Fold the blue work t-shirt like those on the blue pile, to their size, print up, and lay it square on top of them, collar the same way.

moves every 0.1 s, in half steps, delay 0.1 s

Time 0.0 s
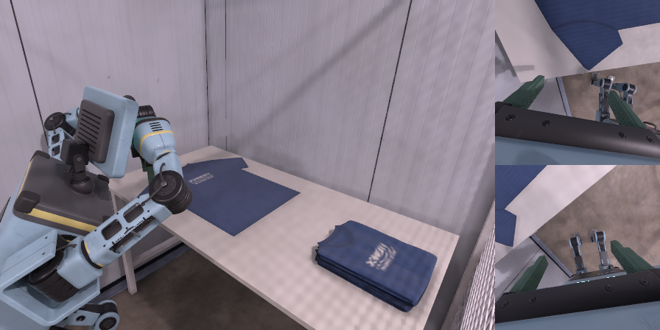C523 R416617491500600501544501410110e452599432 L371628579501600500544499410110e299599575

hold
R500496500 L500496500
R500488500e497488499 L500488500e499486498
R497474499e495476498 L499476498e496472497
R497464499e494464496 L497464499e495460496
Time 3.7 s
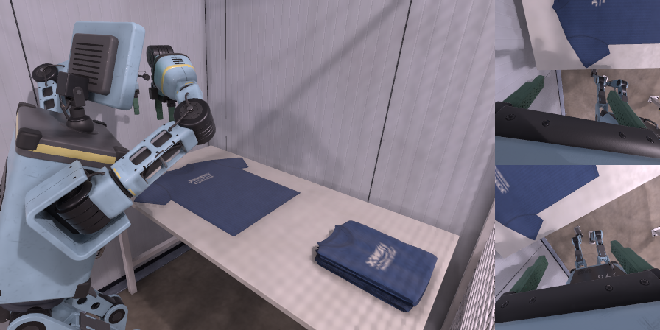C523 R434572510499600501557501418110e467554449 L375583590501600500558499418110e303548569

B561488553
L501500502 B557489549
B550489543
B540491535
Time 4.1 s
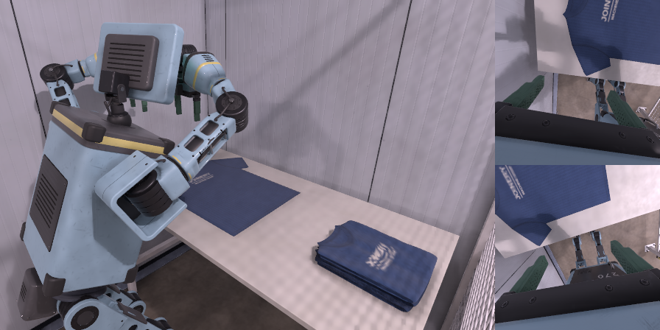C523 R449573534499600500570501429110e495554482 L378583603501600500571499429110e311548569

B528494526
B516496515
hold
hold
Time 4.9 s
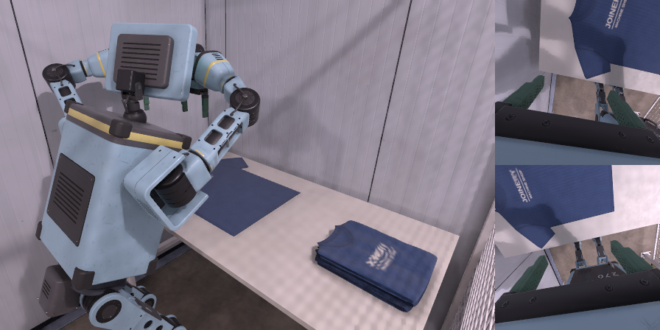C523 R451572540499600501574501433110e500554491 L377583606501600500574499433110e312548569

R536504470499498498497e533484459 L501514506500516500493
R555506454500496496500e545474434 L502520508500522500500
R567508447500494496500e547466417 L505524511500528500496
R575506444498494496497e545466407 L506528515500530500500
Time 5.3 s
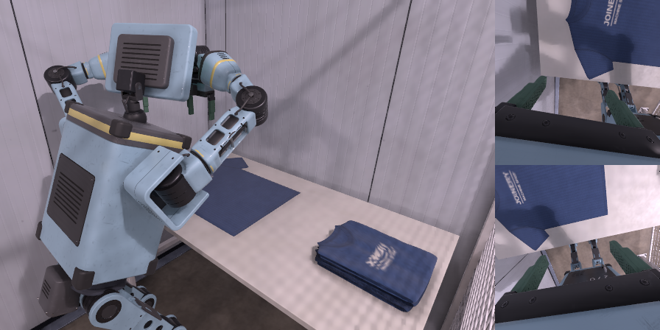C523 R460573533502600501575499434107e506551483 L378586607501600500565499424099e312550571

R576508443498494496495e546488415 L506528515500530500495
R574508442497496495500e541498423 L505528513500530500500
R574506442499496494500e538500420 L505526513500530500496
R574508442499494494500e536508425 L503528514500530500500
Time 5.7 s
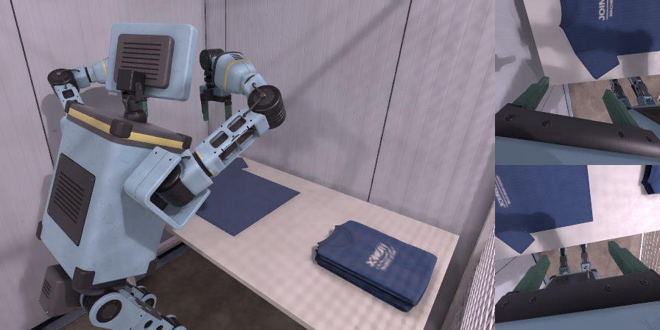C523 R476575521505600500578496437102e516547465 L379592610501600500546499411090e313553574

R574508442498494496496e536520430 L503528514500532500496
R575508444498496496500 L505528513500532500500
R575508444499496494500 L506528515500530500495
R574506442499494494500e521518426 L506526515500530500500
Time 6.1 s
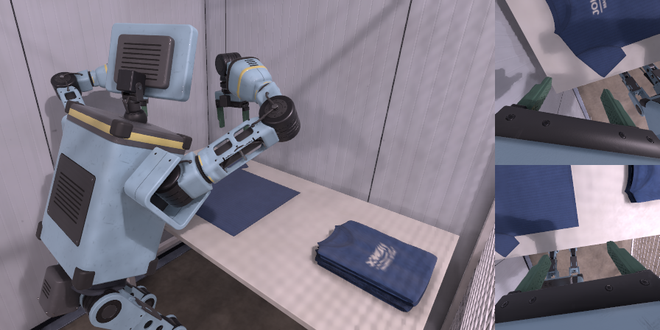C523 R492577509508600500580494440098e524551449 L380599614501600499524499403081e313557577

R574508442497494495495e515514420 L505528513500530500496
R572508443498496496500e514520426 L503528514500530500500
R572508443499496494500e513528433 L503528514500530500495
R575508444499494494500e507526431 L506528515500530500500
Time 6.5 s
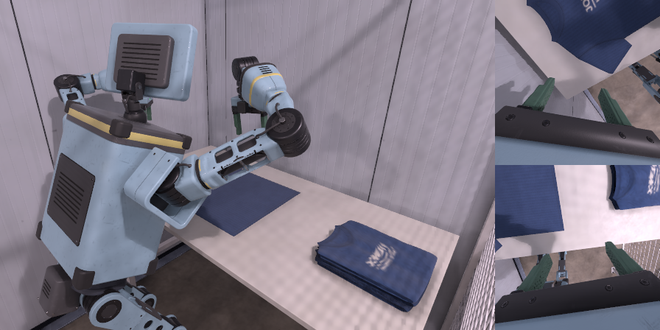C523 R508579497512599500582490443093e528555433 L381605617500600499502499400072e314559579

R575508444499494494496e500520430 L505528513502530499496
R574508442500496496500e495516428 L505528513502530499500
R572508443498496496500e493518434 L505528513500530500496
R573506445499494494500e490518437 L506526515500532500500
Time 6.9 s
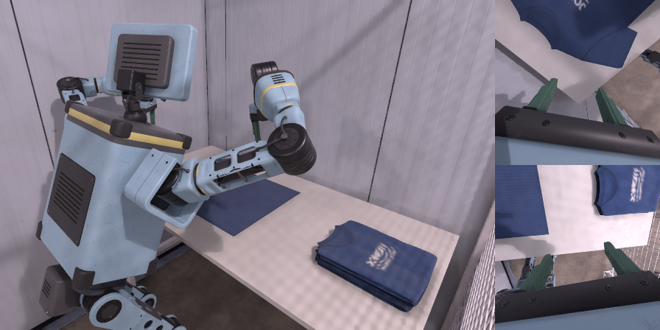C523 R524580484516599501584487447089e529560418 L382611620500600500479500402064e315562581

R575508444499494494496e489518443 L506528515500532500495
R573508445499496494500e489520447 L503528514500530500500
R572508443500496496497e490522454 L503528514500530500496
R572508443500494496500e490522458 L505528513500530500500
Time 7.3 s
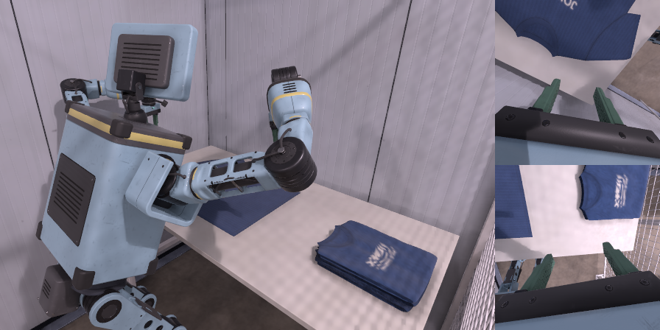C523 R540582472520598501585483450082e526565405 L383617623500600499457500410055e317564583

R573508445499494494500e492526463 L505526513500530500497
R567510452499496494500e495526473 L505526513500528500500
R559508458500496496500e496522479 L504522512502524499500
R544504468 L503516510502518499500
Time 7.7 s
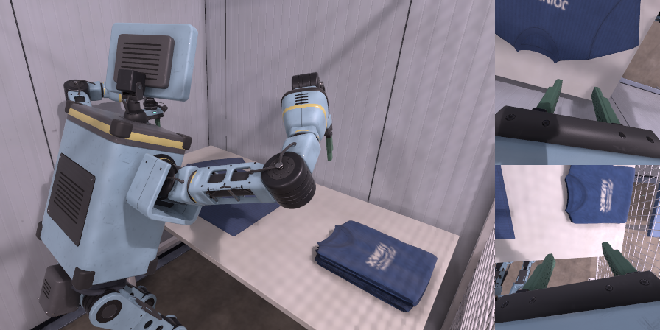C523 R555584461523597502586481453082e525570397 L384623626500600499439499421052e318565585

R529502478498498496497 L501510506500512500500
R515502490498500496497
R505502497499500498500 L500502500500502500497
R500500500 L500500500500500500497
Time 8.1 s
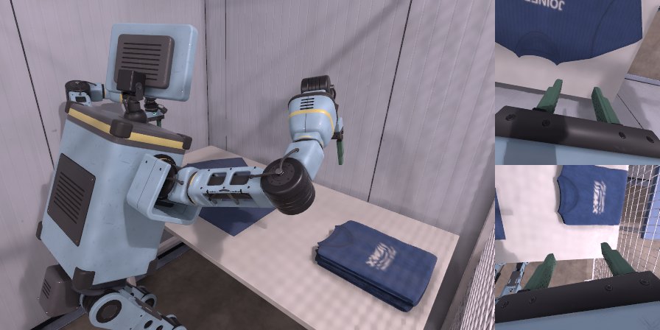C523 R561584457524597501586479454079e524573395 L384624627500600500433500426052e319566586

hold
L500500500
hold
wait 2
R487508514498494501500 L500508500
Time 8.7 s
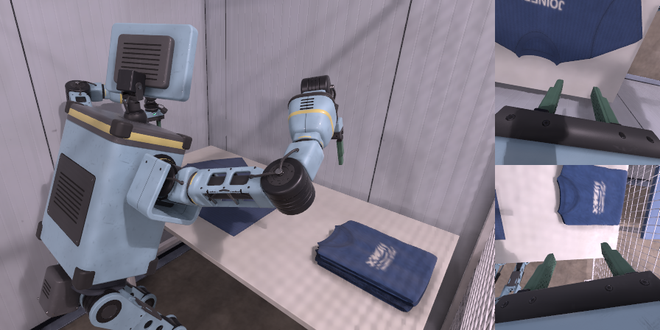C523 R561584457524597501587479455079e524573395 L384624627500600500433500426049e319566586

R474518532497488504496e509504513 L503516501
R464530552497480504500e516512523 L504524503
R459540564496476505497e517508529 L506530504
R453548567496474506500e516504530 L505534502
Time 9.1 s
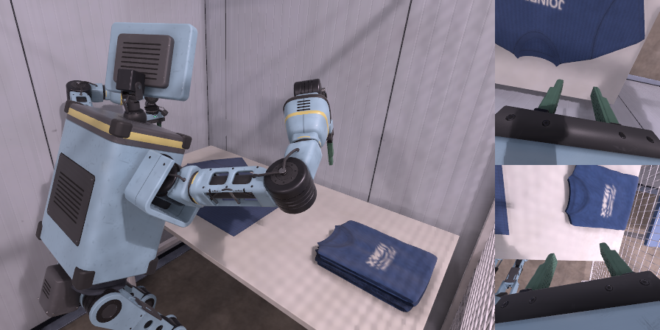C523 R555589465522597502591480465072e526574398 L384628627500600500433500426049e320566586

R452548568496472506497 L505532502
R452550565496472506500 L505532502
R454554564496472506497 L505534502
R456556563496472506500 L505536502
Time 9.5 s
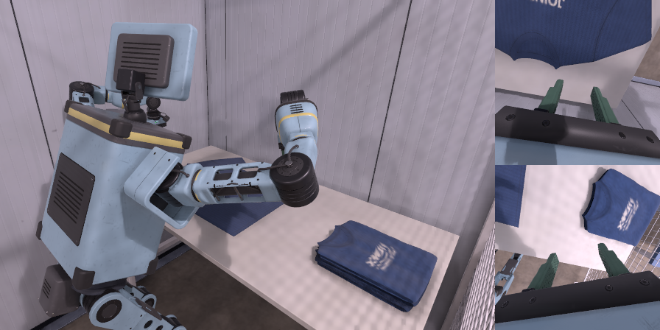C523 R544600479518598503597483485066e529574405 L386635628500600500433500426049e321567588

R457558560496472506497 L504536503
R456560559496472506500e511496544 L503536501
R458562558498472505497e509494545 L504536503
R459564555497470504500 L505538502
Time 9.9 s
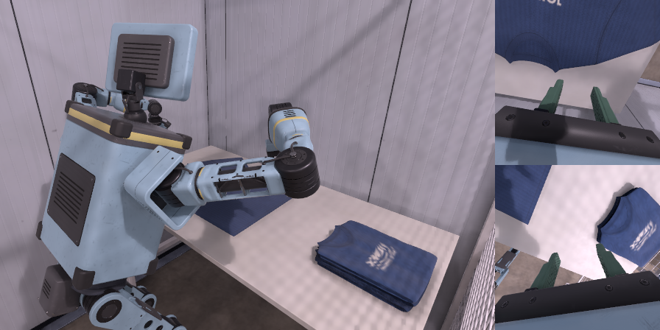C523 R535613493513599502599487506060e532573414 L387643628500600500433500426049e323569589

R459566552496470505496 L505538502
R459570551496470506500 L503540501
R460568550496470506497 L503538501
R461570547496470506500 L503538501
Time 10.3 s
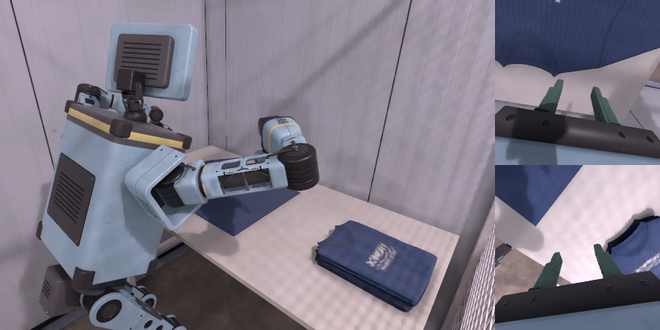C523 R526628504509600502596491528053e535575425 L388652629500600500433500426049e326570591

R462572544496470506500 L505540502
R463576542496472506500e504522556 L505542502
R465578541498472505497e501524555 L503540501
R466580538500472504500e500526552 L502540499
